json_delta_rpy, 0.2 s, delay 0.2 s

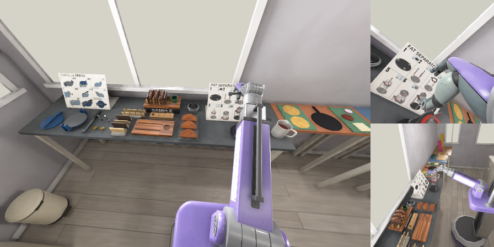R 721 -86 304, 33 -6 -94, 94 -5 33, 71, tips 15 4 122, 24 90 123, 7 90 123, -8 31 78, -18 32 69. Base. Head 5 48. Camera 34 178 780, 67 6 -74, 9 -100 0

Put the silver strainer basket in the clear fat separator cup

{"arm": {"position": {"x": 19.0, "y": 37.3, "z": -19.3}, "rotation": {"roll": -0.3, "pitch": -1.6, "yaw": 2.7}, "grip": 1.00, "thumb": {"thumb_x": 0.0, "thumb_y": -2.3, "thumb_z": 0.0}, "index": {"index_x": 0.0, "index_y": 3.7, "index_z": -0.5}, "middle": {"middle_x": 0.0, "middle_y": 2.5, "middle_z": 0.0}}}
